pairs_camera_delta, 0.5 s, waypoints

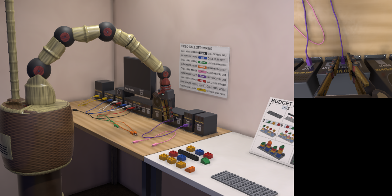R 134 115 2227, 12 95 30, -61 -17 78, 27. Base. Camera 1451, 0 -98 -21

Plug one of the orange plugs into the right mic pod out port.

position x=-59 y=-76 z=-24 rotation rx=+0.5 ry=+17.3 rz=+3.2 | base forward=+0 left=+0 turn_left=+0.0
